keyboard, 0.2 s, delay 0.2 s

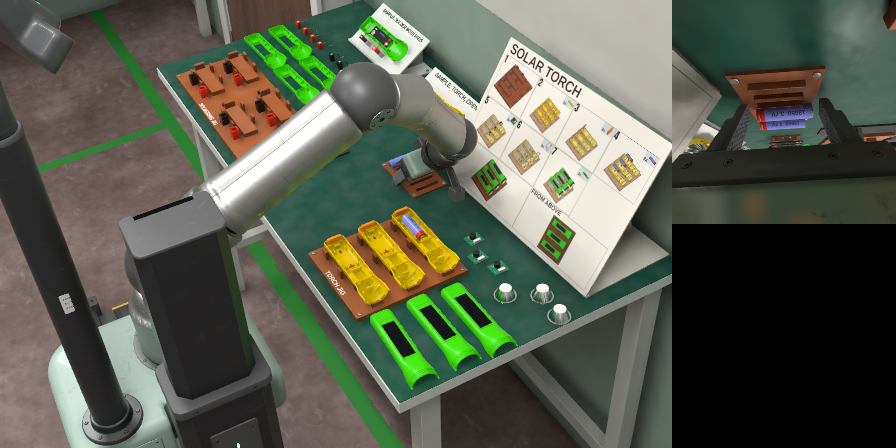R 59 1184 1490, -30 77 57, -88 0 -47, 76. Camera 1206, -6 66 75, 100 9 0

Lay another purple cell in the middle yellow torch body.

> x20
